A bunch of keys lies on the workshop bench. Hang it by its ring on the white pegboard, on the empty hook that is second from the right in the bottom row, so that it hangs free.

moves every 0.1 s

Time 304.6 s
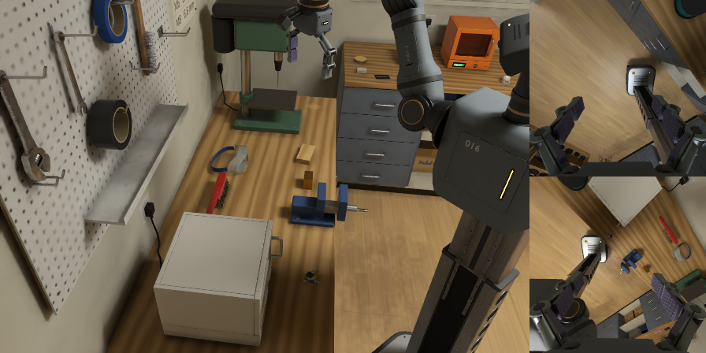C538 R528614495500600500439500579106e589583542 L624661341500600500439500579106e695586376

R501499501 L501499501
R501500501
R501503501500501499500
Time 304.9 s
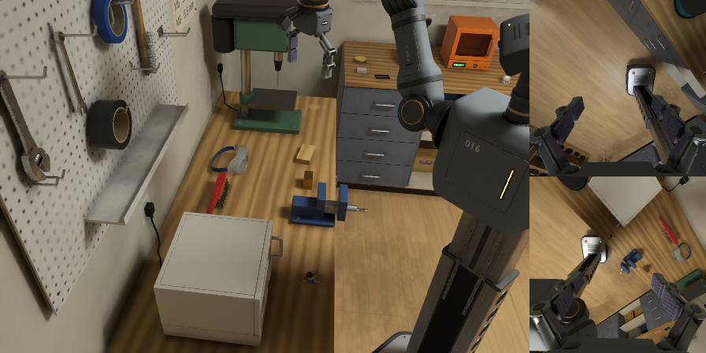C538 R528614495500600500439500579106e589583542 L624661341500600500439500579106e695586376

R502509501499502497500
R502516501499504495500
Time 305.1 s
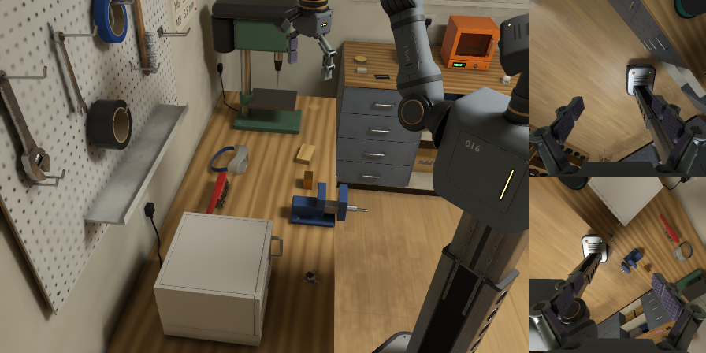C538 R528615495502600500440501580106e589584542 L624661341500600500439500579106e695586376

R503524500498505492500
R504532500498507490500
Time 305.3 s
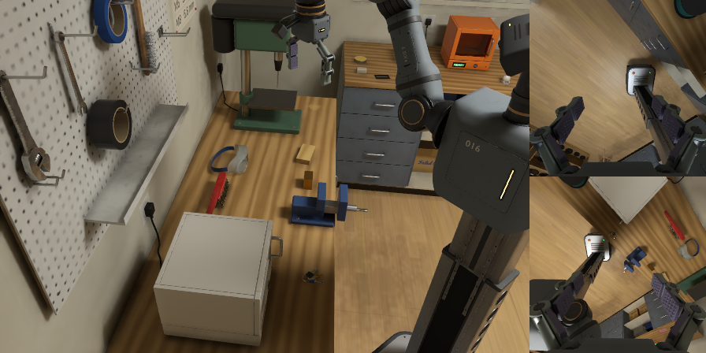C538 R529619495506600499442505581106e587585544 L624661341500600500439500579106e695586376

R506540499498508487500
R509546497499509485500
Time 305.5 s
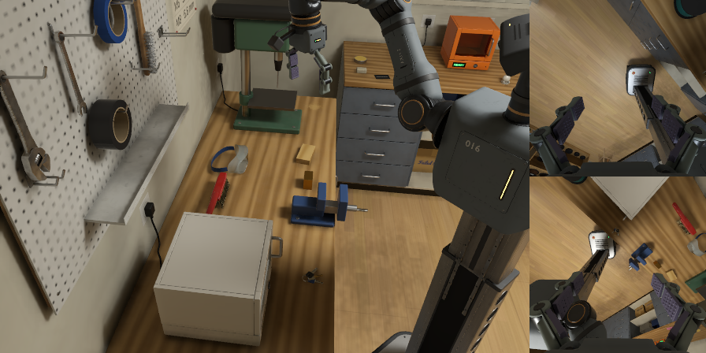C538 R529625495513599497446509584106e583589547 L624661341500600500439500579106e695586376

R514551494500510483500
R519555491501510481500
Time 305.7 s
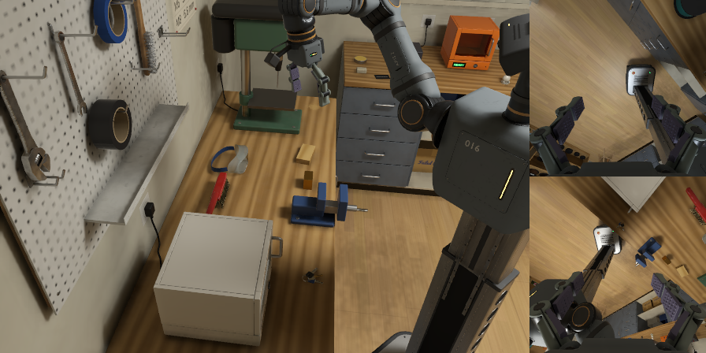C538 R531634494522598496452514587106e578594550 L624661342500600500439500579106e695586376

R525557489501509480500
R531556488500502479500
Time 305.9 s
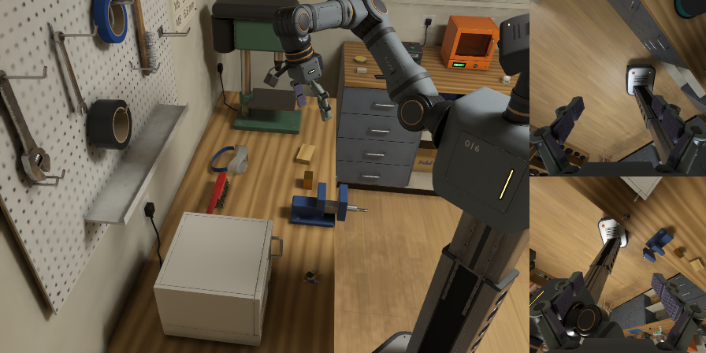C538 R533641493530595495457518589106e572602554 L624661342500600500439500579106e695586376

R537554489496488477500
R541551491490474476500
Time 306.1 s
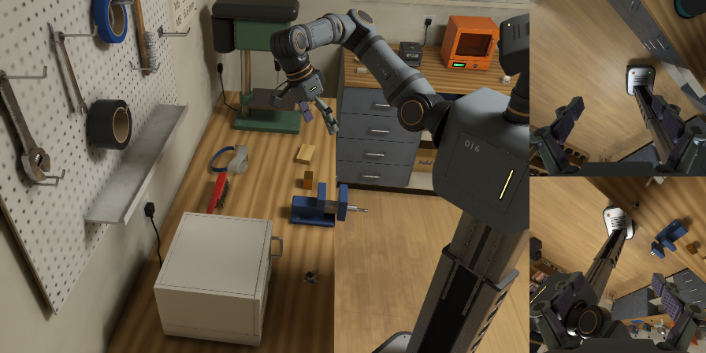C538 R538649490541591495458523588106e565612556 L624661342500600500439500579106e695586376

R539553491486469477500
R531562486487475482500
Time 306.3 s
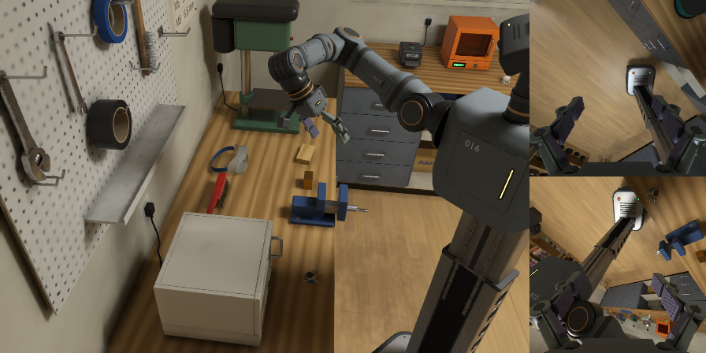C538 R546660489556583497446539575106e559624558 L624661342500600500439500579106e695586376

R519578480493489489500e477580495
R505596479501503499500e486575492
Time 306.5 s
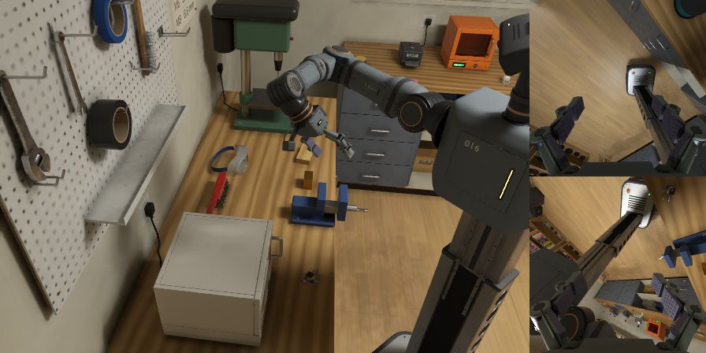C538 R548672485561579498444545570106e554637557 L624661342500600500439500579106e695586376

R494606484508513507500e496574493
R488609491512518513500e505570495
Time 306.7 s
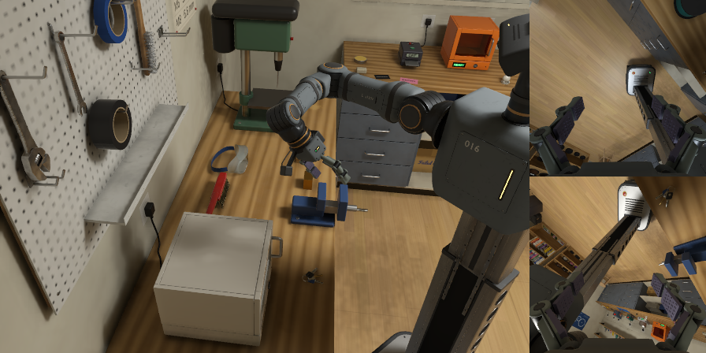C538 R547690482559581497448540575106e553649556 L623661341500600500439500579106e695586377

R487606497513520517500
R490601502513521518500
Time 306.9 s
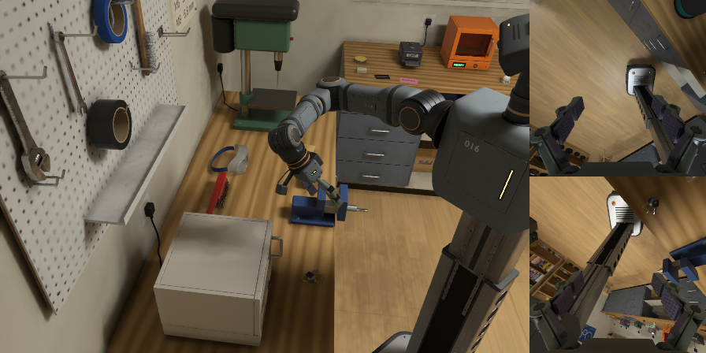C538 R545706482552585498454531583106e554660555 L623661341500600500439500579106e695586377

R494594505513520518500
R497585508512520518500
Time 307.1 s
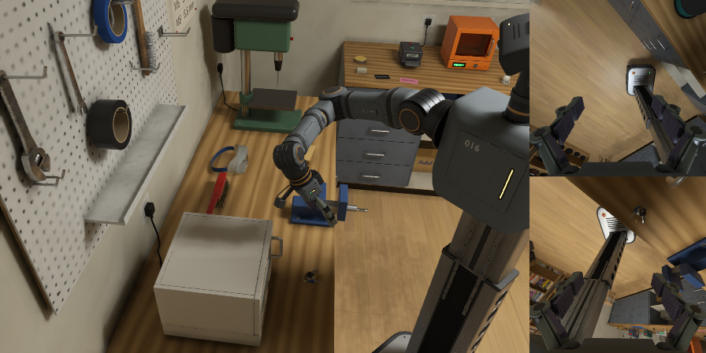C538 R544721483544590498461521590106e558668555 L624661342500600500439500579106e696586376

R500576510511518517500 L502500500
R502567512510517516500
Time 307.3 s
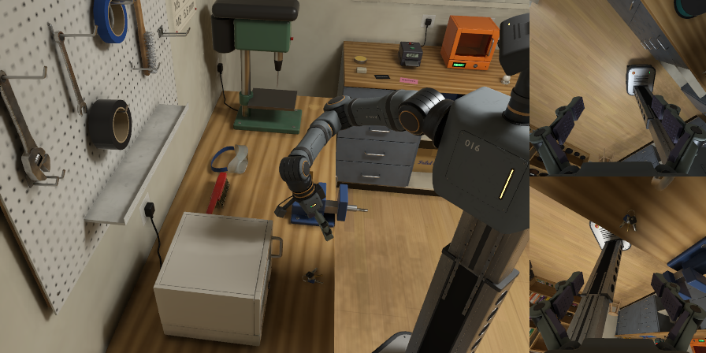C538 R544734484537593500469512594106e563676555 L624661342500600500439500579106e695586376

R505557513508515515500
R506548513507513513500
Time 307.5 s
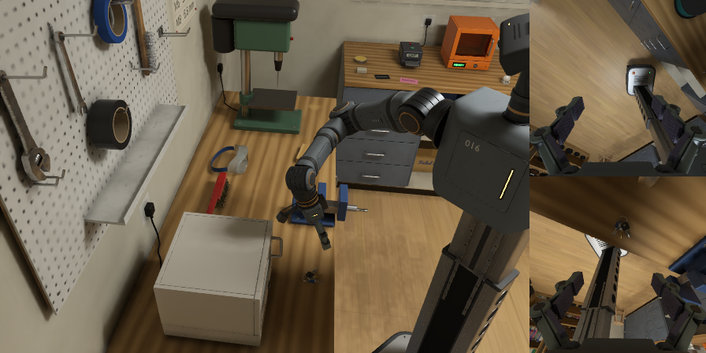C538 R545743486530595502476506597106e568682555 L624661341500600500439500579106e695586376

R507539513506511511500
R506531511505509509500
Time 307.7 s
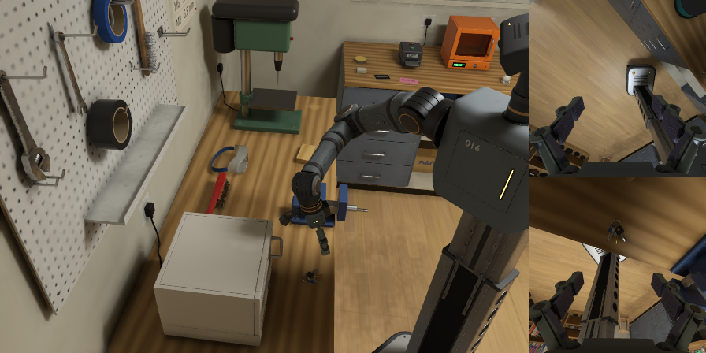C538 R546749488524597503482502598106e572684556 L624661341500600500439500579106e695586376

R506523509504507507500
R504515507503505505500
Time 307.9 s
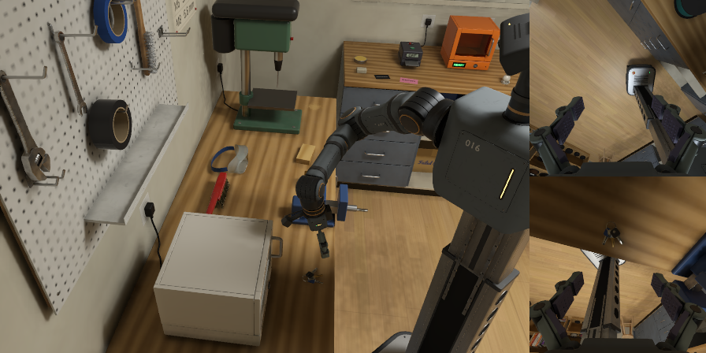C538 R547753489521598505485499599106e576687556 L624661341500600500439500579106e695586376

R503508504502503503500
hold
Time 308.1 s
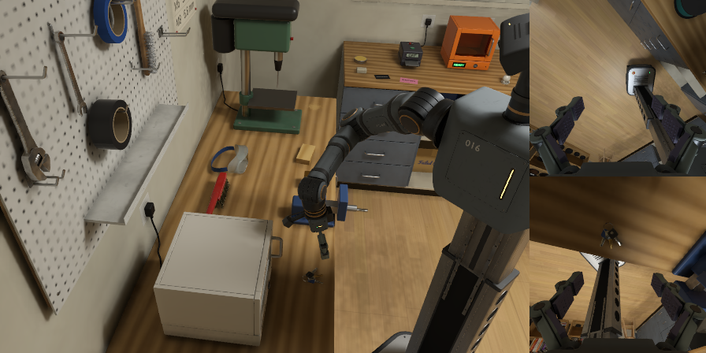C538 R547754490520598505487497599106e577688556 L624661341500600500439500579106e695586376

hold
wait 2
R501499501
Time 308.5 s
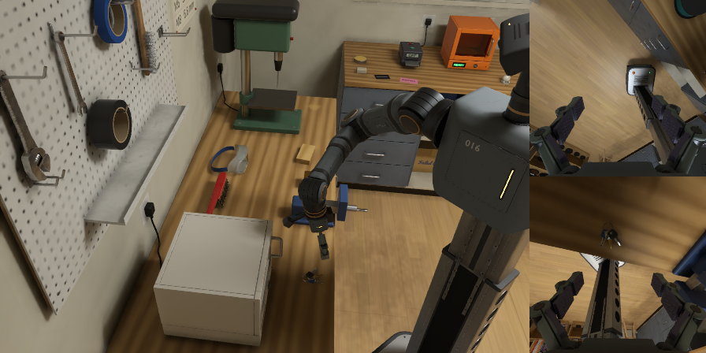C538 R547755490519598505487497599106e578688556 L624661341500600500439500579106e695586376

R501502501500501501500
R499514499499504504500
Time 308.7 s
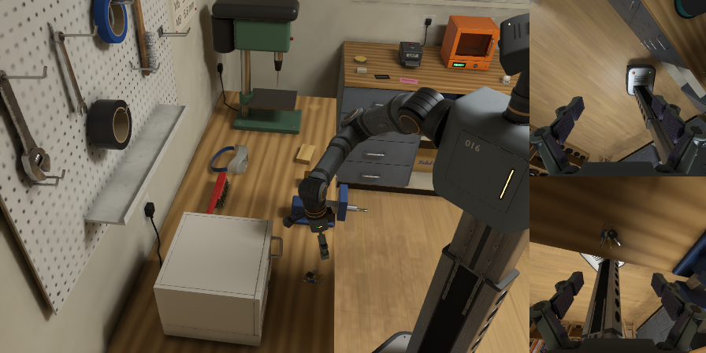C538 R547755490519598505488497599106e578688556 L624661341500600500439500579106e695586376

R496530496497508507500
R492547492496512511500
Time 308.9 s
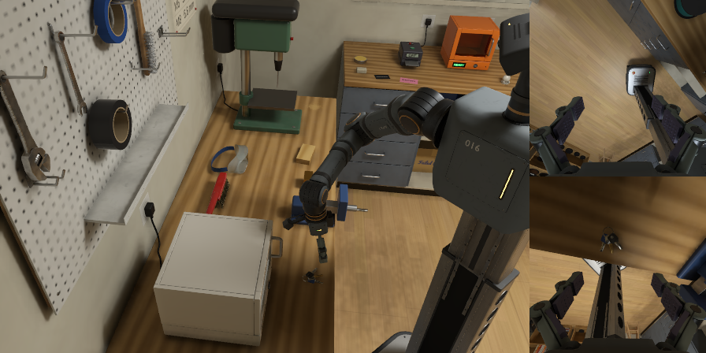C538 R546760489516599503492498600106e581691555 L624661341500600500439500579106e695586376

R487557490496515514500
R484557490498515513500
